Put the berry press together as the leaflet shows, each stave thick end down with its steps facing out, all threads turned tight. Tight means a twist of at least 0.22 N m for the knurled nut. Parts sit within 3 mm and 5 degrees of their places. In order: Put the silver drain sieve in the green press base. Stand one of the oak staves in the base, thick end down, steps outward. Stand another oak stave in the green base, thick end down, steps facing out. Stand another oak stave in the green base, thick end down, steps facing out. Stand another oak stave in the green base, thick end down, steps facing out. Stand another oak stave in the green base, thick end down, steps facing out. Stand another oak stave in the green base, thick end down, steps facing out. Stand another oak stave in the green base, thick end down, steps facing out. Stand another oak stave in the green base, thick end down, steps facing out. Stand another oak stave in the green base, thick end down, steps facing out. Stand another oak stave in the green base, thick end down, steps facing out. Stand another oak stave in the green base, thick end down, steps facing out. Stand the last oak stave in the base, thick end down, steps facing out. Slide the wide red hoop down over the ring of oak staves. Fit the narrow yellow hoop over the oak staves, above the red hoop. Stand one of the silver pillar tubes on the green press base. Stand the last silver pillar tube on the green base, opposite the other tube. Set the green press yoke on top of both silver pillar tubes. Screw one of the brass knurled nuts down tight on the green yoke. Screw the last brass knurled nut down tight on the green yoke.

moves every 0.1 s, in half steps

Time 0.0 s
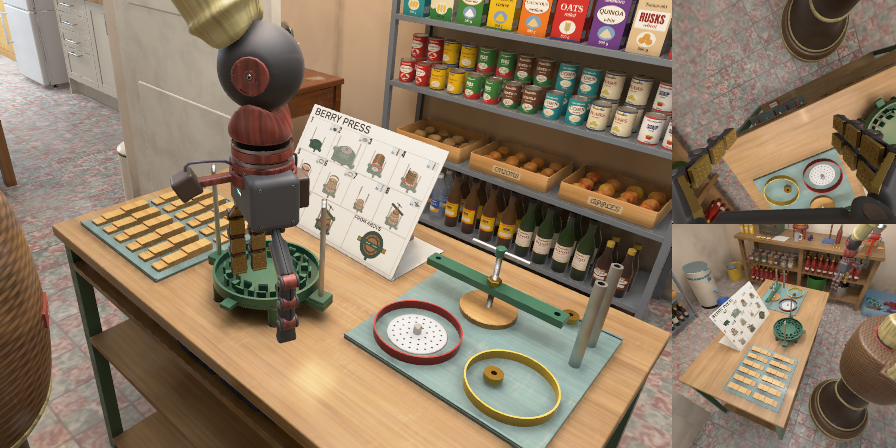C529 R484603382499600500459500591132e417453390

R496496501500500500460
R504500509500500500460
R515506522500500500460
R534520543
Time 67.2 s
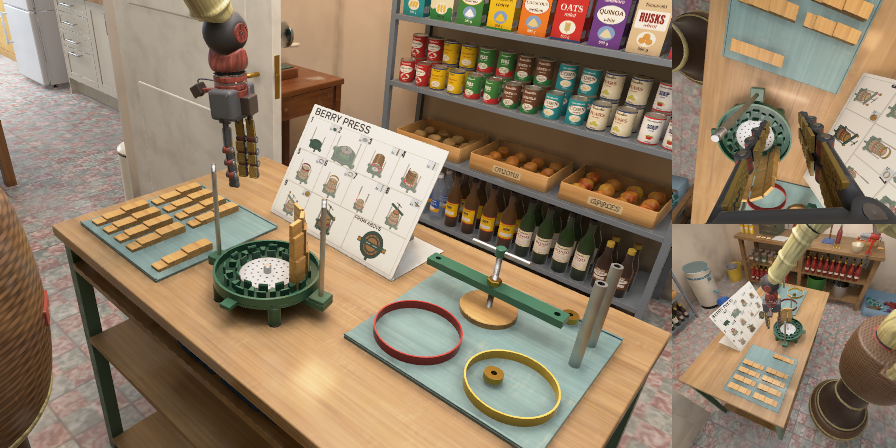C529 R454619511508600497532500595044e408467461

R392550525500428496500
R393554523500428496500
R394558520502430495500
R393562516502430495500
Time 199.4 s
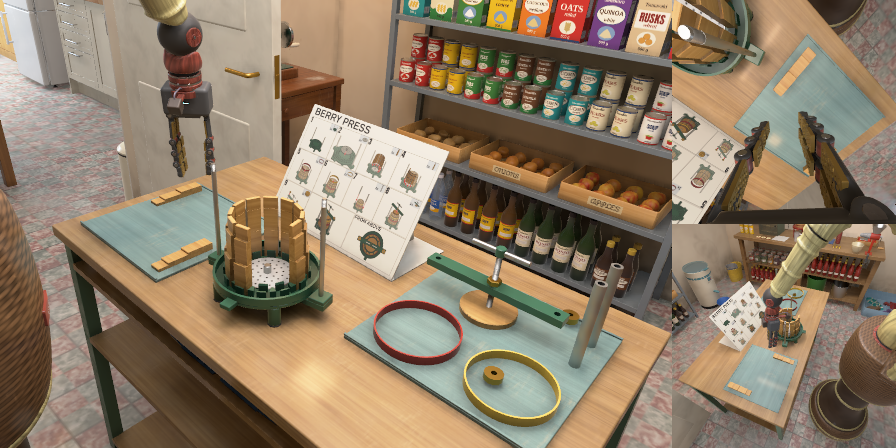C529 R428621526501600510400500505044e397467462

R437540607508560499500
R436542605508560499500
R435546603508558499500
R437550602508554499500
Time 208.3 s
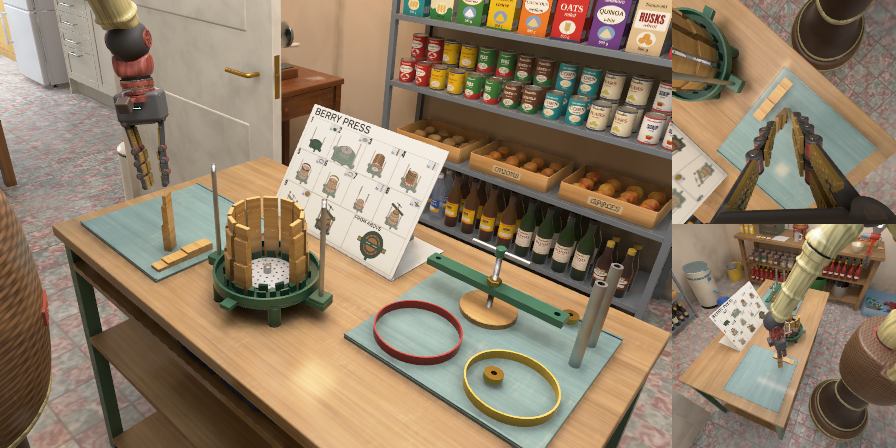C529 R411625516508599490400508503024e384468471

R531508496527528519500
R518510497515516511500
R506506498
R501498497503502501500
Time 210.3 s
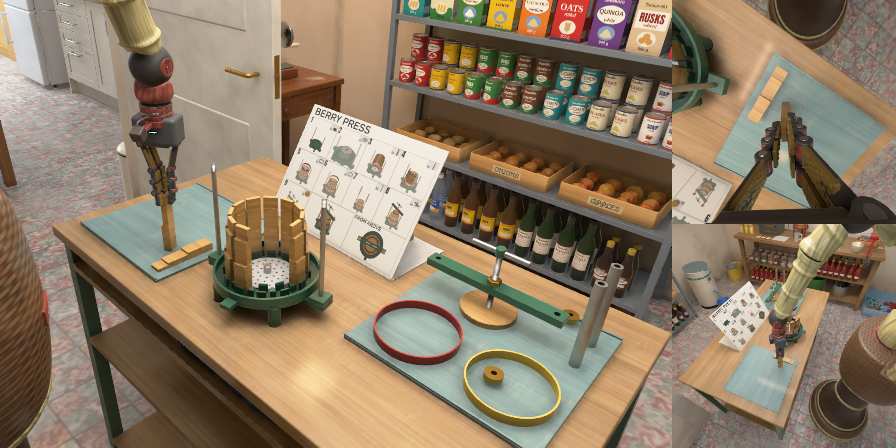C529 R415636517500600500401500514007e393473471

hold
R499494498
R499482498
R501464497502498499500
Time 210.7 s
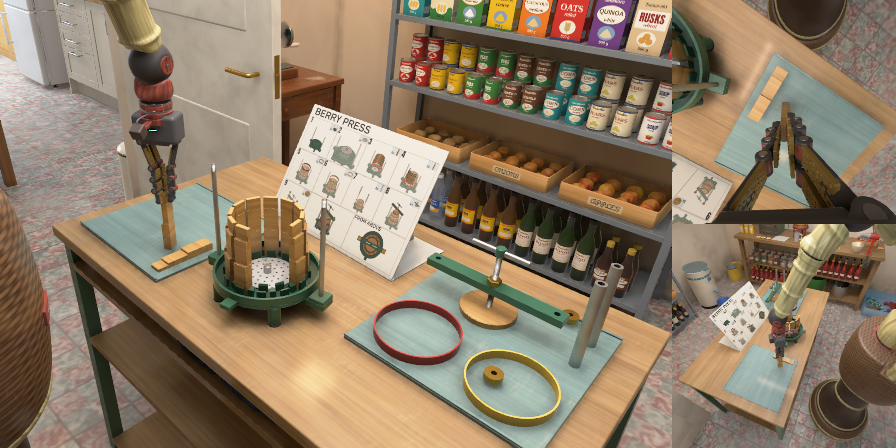C529 R415634517500600500401500514007e393473470

R506432500502490499500
R515406500500478500500
R534388499500462500500
R555382498500450500500
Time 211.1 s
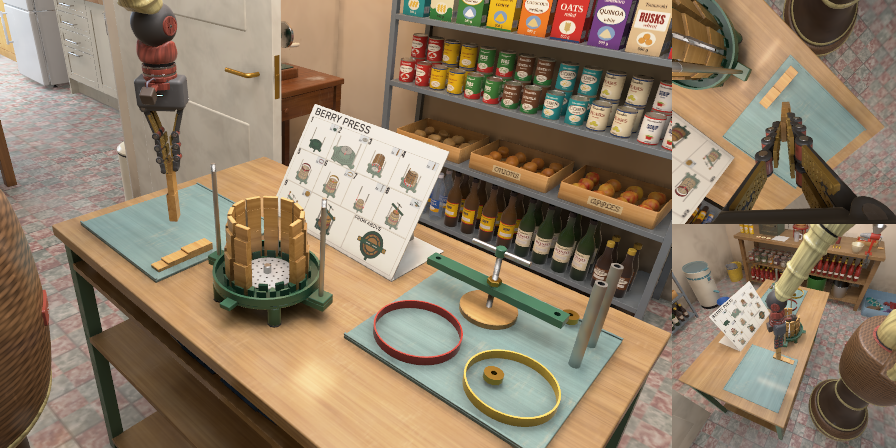C529 R420613517500600501400500492007e391461461

R574386492500442500500
R590398482500436500500
R599412468500434500500
R605426455500432500500
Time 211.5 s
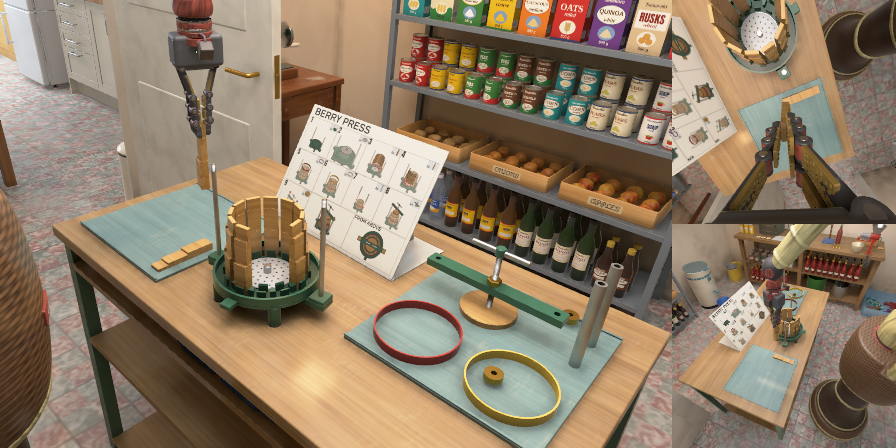C529 R440593513498600502415500447007e394453449

R608440441502430499500
R607454428500432500500
R605470416500434500500
R599486407500434500500
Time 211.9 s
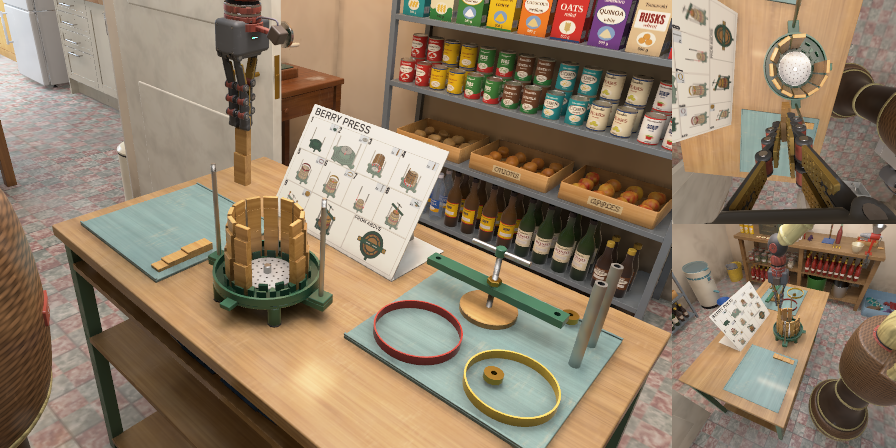C529 R464585497496600502452500412007e403451440

R586506397500436500500
R573522392500440500500
R551542390500450500500
R530558396497462499500e546520480
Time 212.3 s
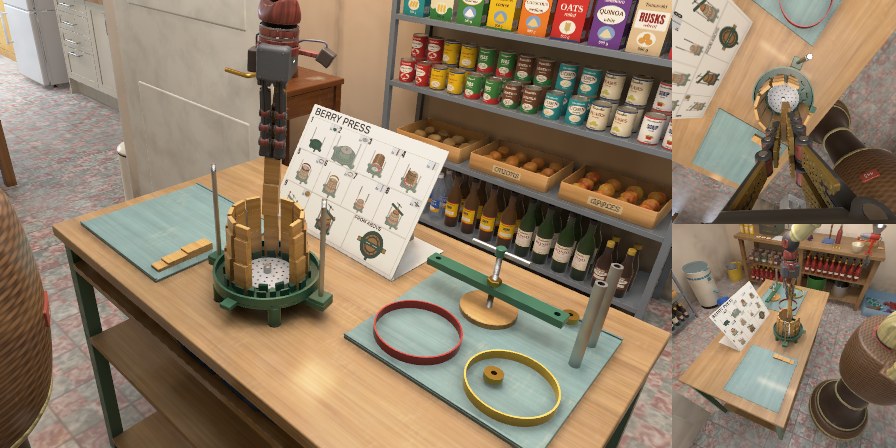C529 R478592475494600501491501400007e412453432

R504578412497478499500
R487590434499490498500
R479594457
R480584476
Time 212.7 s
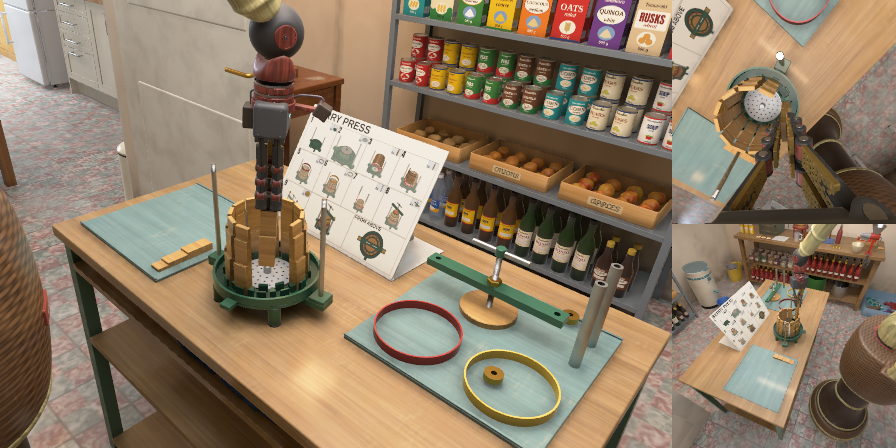C529 R476611463494600500498500400007e420459430

R487562488
R493538494
R499516496
R499506496
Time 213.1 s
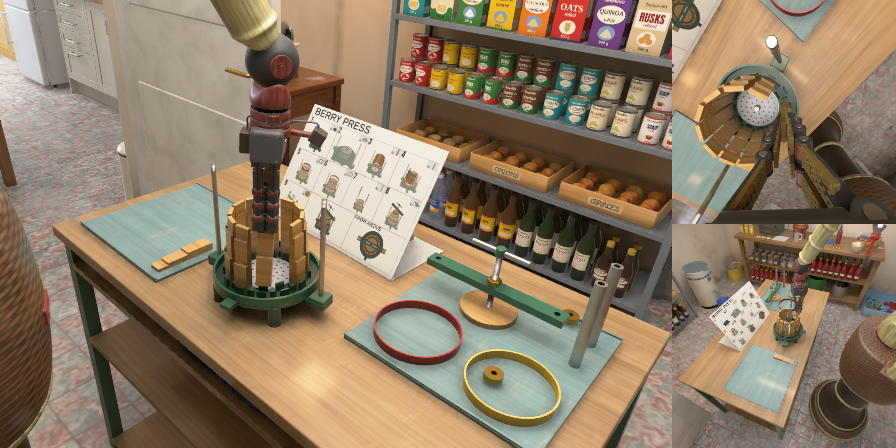C529 R475619462495600500498500400007e424464432

hold
hold
hold
R497500497
R492502497
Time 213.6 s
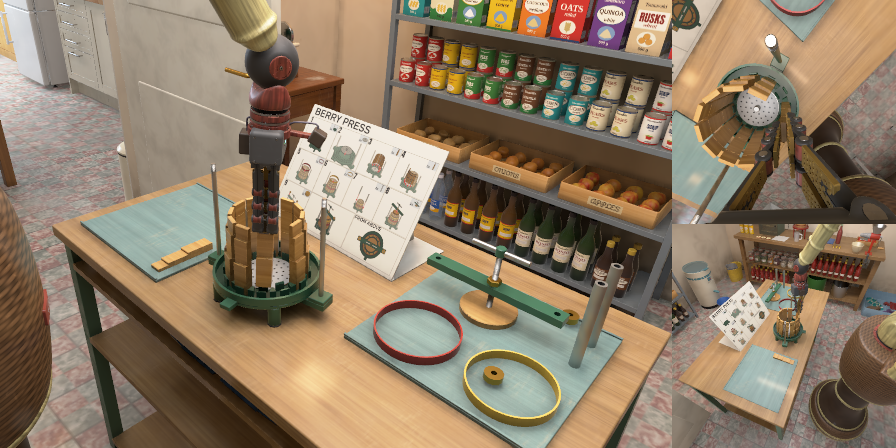C529 R475619462495600500498500400007e424464432

R490504497
R493504498
R497504497
R499504496
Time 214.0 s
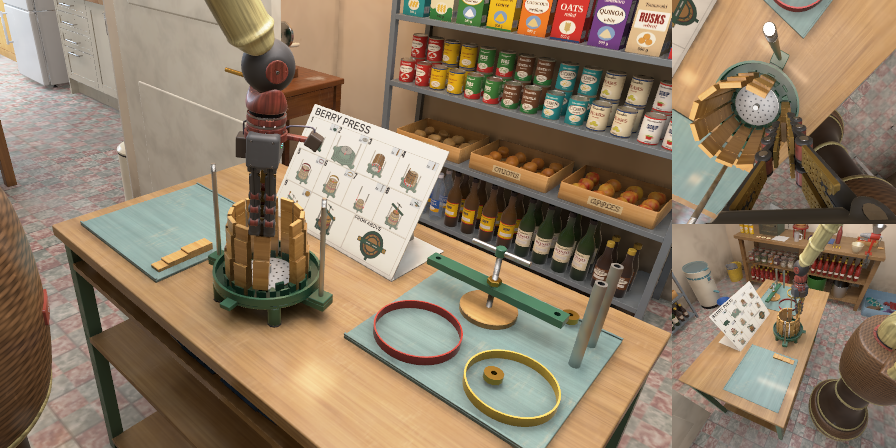C529 R473621462494600500498500400007e424465433

R499504496
R499504498
R499496496
R499496496
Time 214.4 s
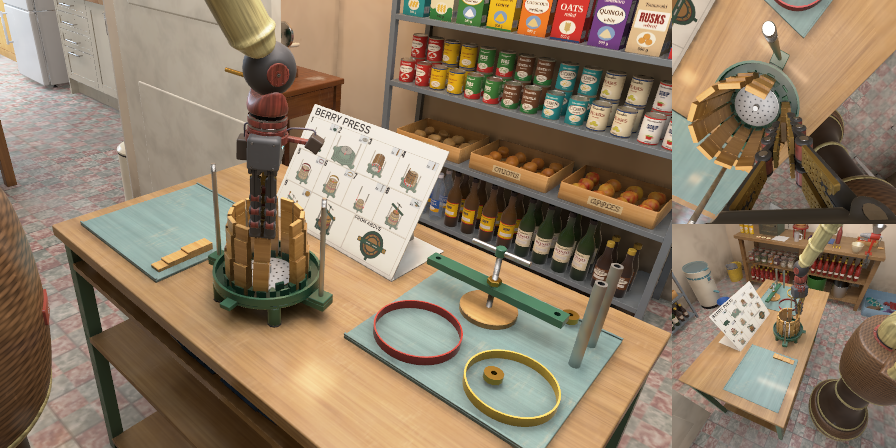C529 R474622462494600500498500400007e425465433

hold
hold
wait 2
R501496497
R506496498
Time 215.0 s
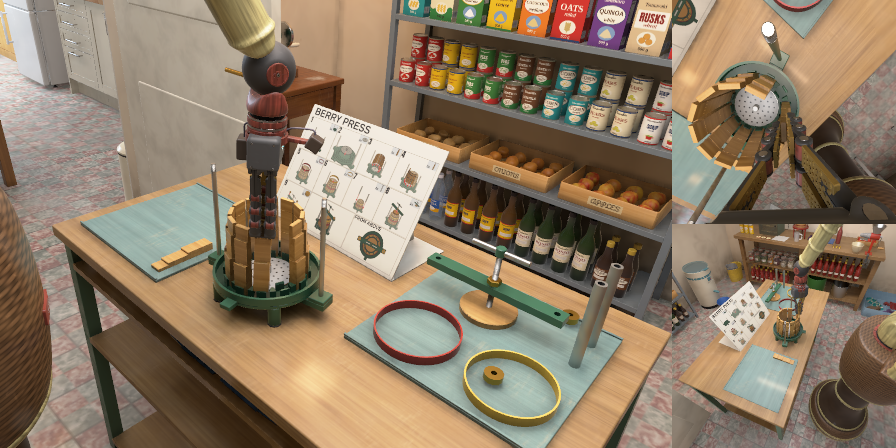C529 R474622462494600500498500400007e425465433

hold
R501498497
R499502496
R499506496
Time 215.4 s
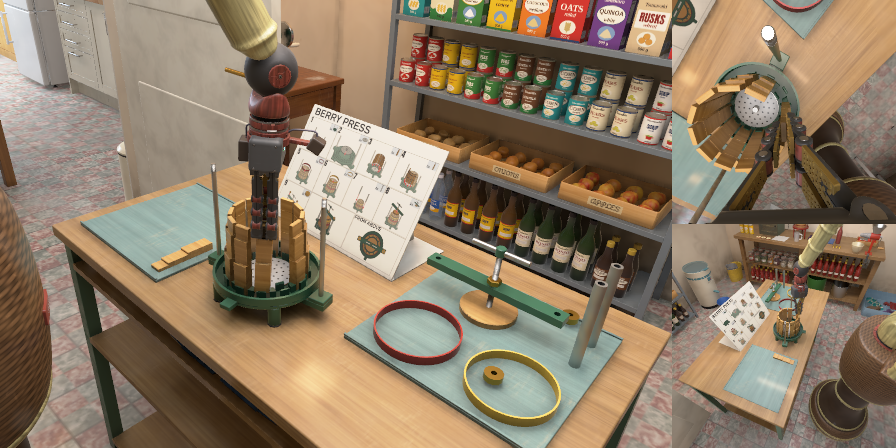C529 R474623462494600500498500400007e425466433

hold
hold
hold
R497498499499500498500
R495502498499500496500
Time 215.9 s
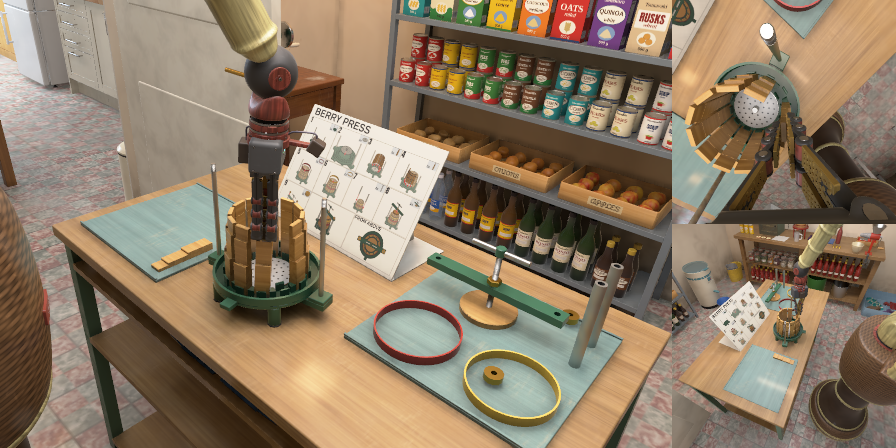C529 R474623462494600500498500400007e426466433

R491504499498500494500
R491504499497500493500
R491504499498500494500
R493504498499500496512
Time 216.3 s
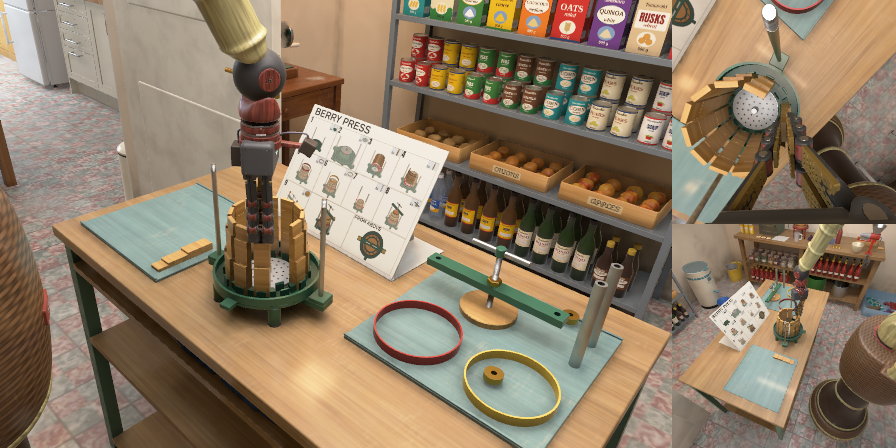C529 R473625462499600499498499400007e424466435

hold
hold
hold
hold
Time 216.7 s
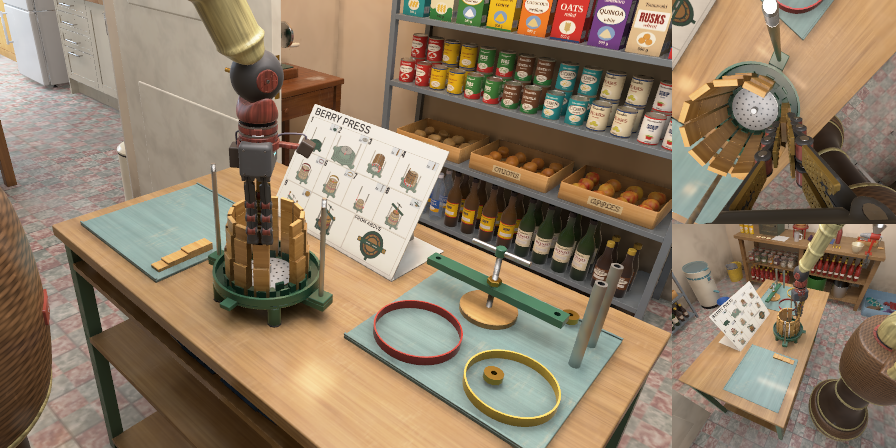C529 R472625462500600498498498400010e424466435

hold
hold
hold
R499494498
R499486498
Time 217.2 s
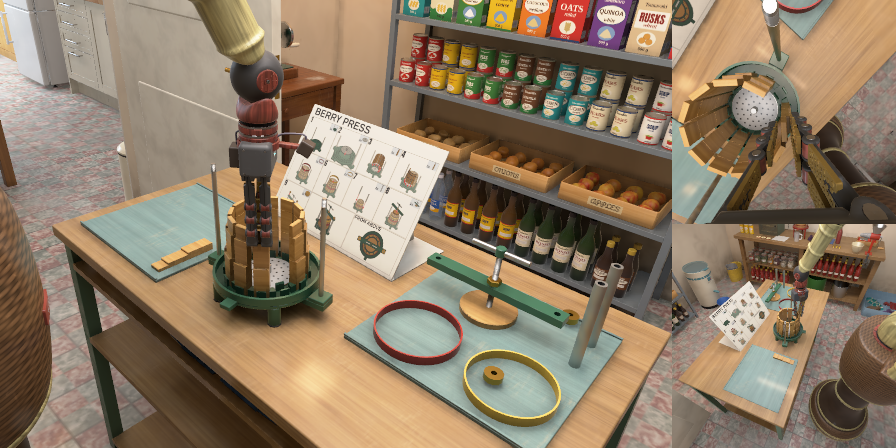C529 R472625462500600498498498400019e424466435

R499476496
R499456496
R499438496
R499438496
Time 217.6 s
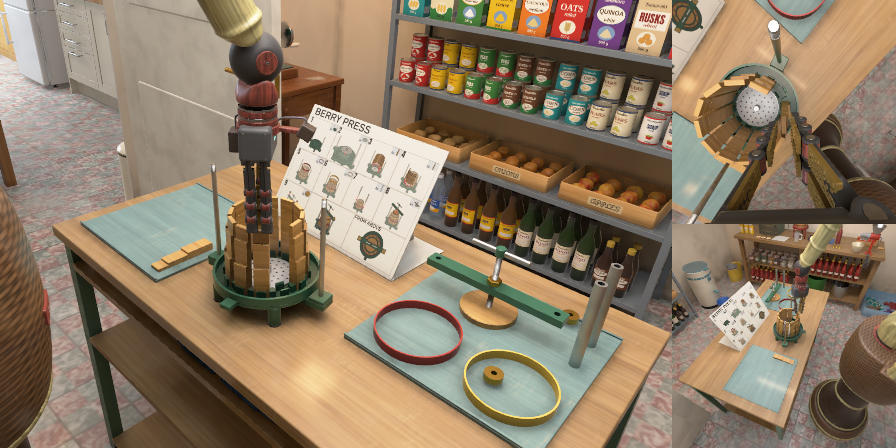C529 R472617462500600498498498400019e419461433

R497450497
R499472498
hold
R499498498
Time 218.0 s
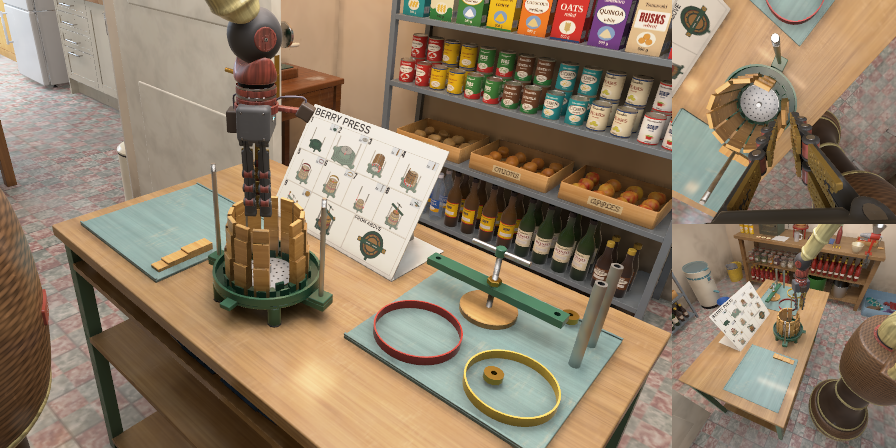C529 R472610462500600498498498400019e416457431

hold
hold
hold
R498496494
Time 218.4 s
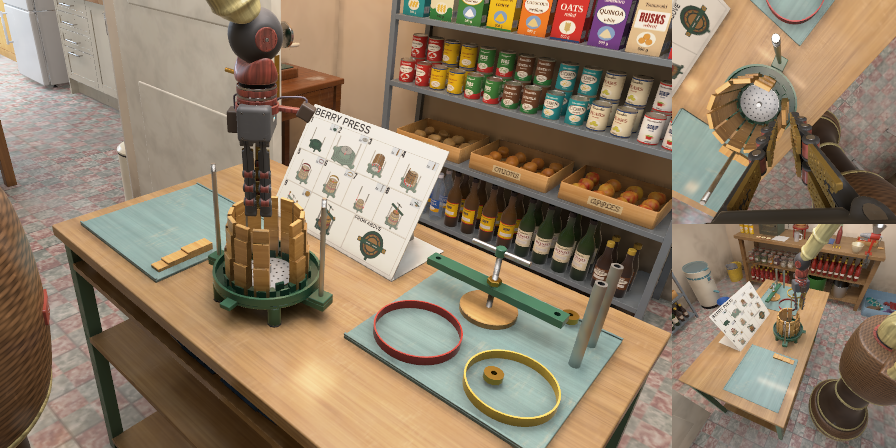C529 R472610463500600498498498400019e416457431

R498496494
hold
hold
hold
B502497500
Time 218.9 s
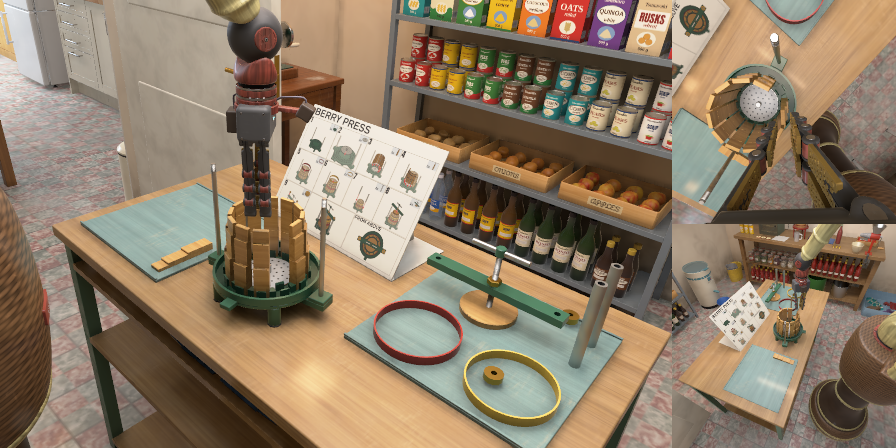C529 R472610462500600498498498400019e416457431

B506491500
B510485500
B514478500
B518472500
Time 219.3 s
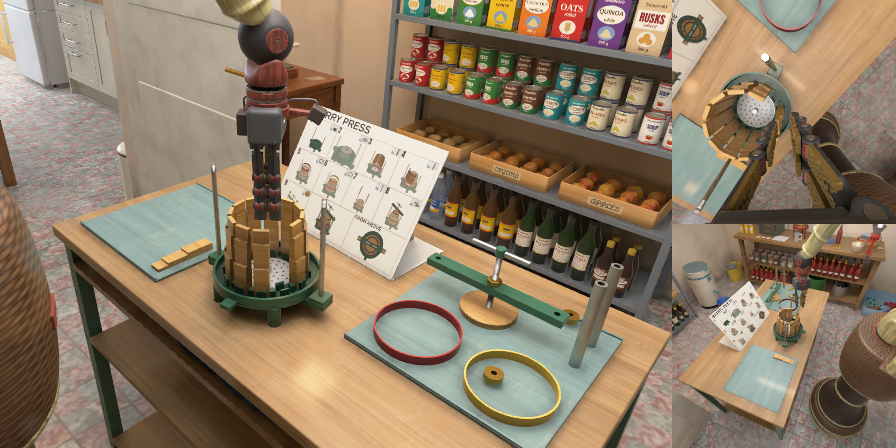C529 R478610458500600498498498400019e423457426

B522467500
B525462499
B528457499
B531453500
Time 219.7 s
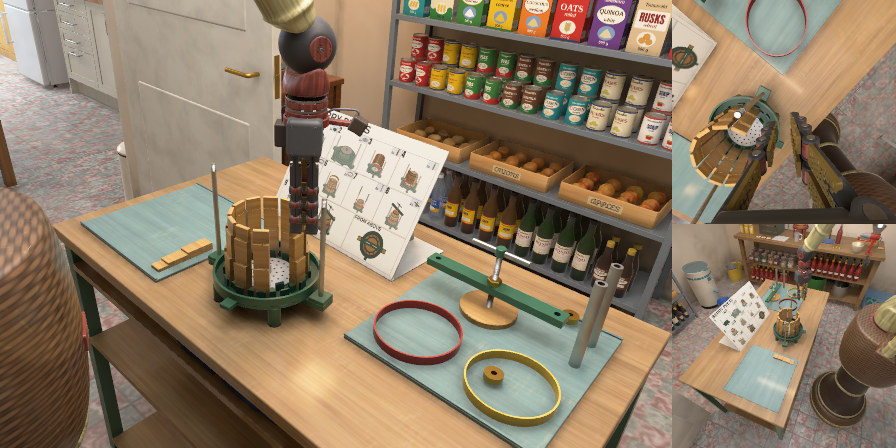C529 R495610447500600498498498400019e439457416

B533449500
B535446500
B537444500
B538442499
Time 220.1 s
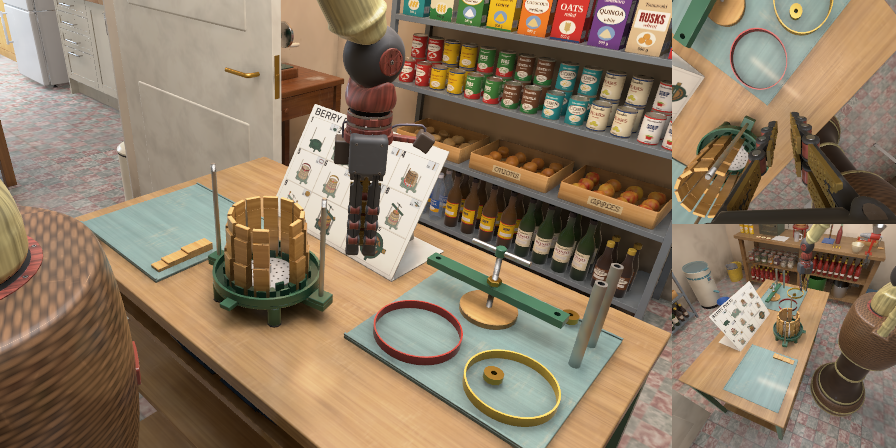C529 R518610432500600498498498400019e462457400

B538441499
B538441500
B538442500
B538443500
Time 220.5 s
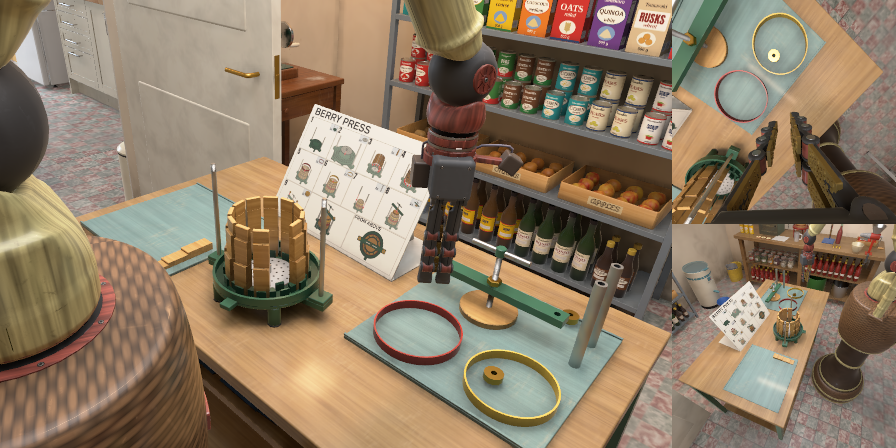C529 R544610415500600498498498400019e488457384

B536445499
B534448499
B532451500
B530455500
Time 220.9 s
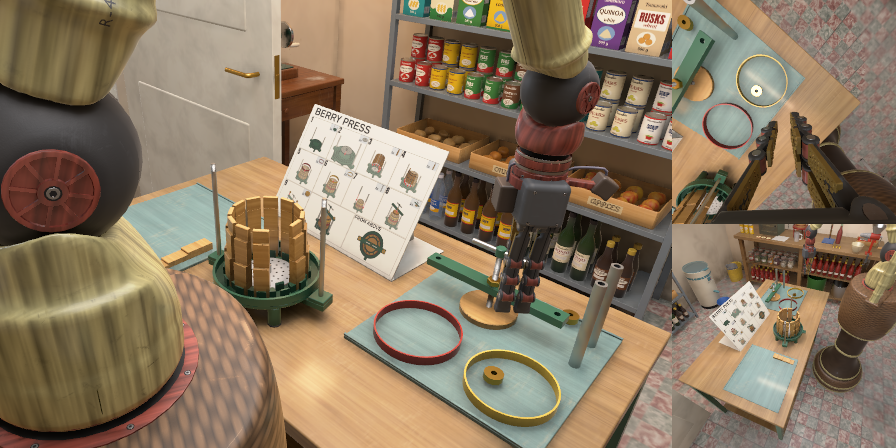C529 R567610400500600498497498400019e511457368

B527459500
B523464500
B519470500
B516475500
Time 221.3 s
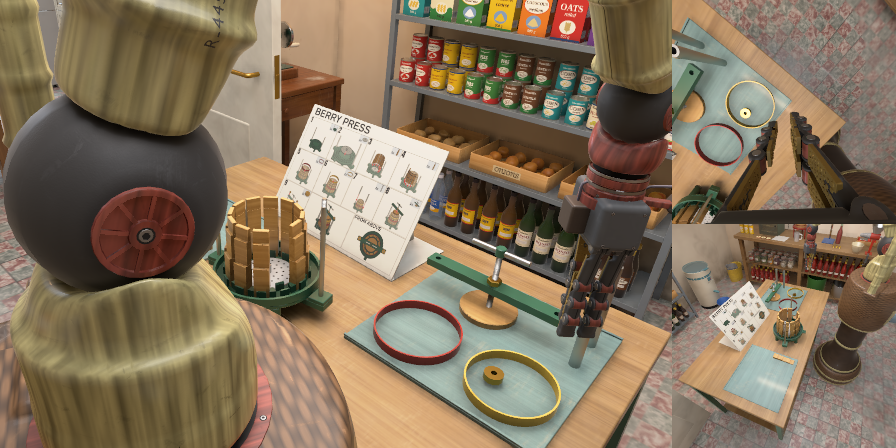C529 R584610389499600499497499400019e527457358

B512481500
B508488500
B504494500
hold
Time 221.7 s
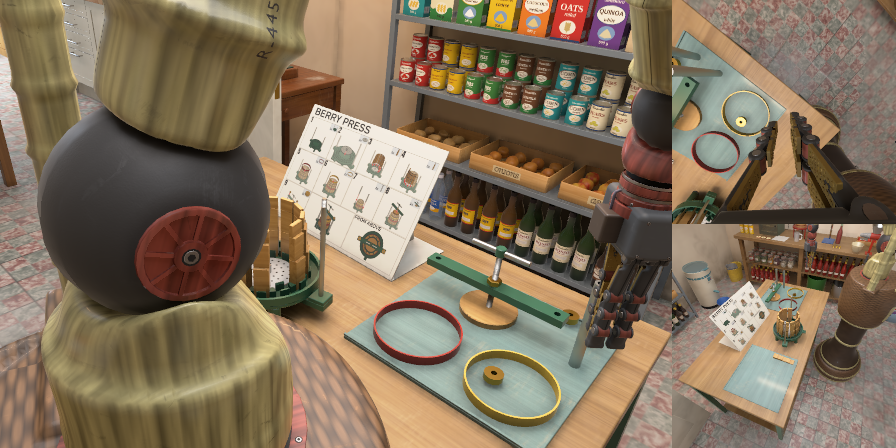C529 R589610385499600499497499400019e533457354

hold
hold
hold
hold
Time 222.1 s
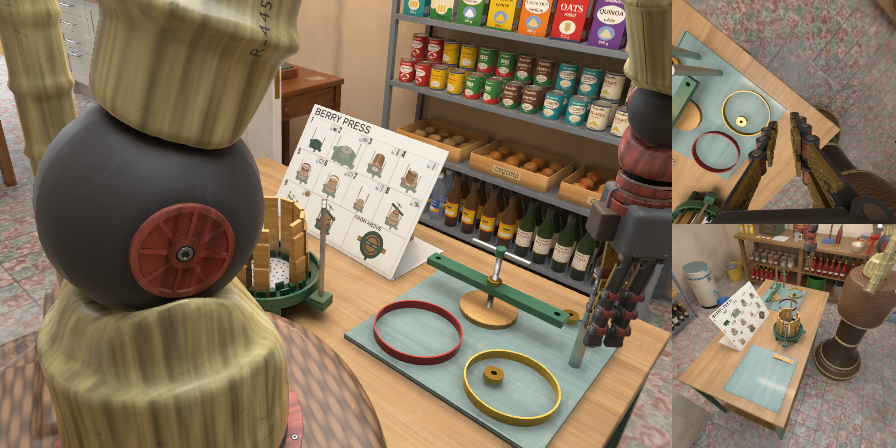C529 R589610386500600498497498400019e533457354

hold
hold
hold
B500500502
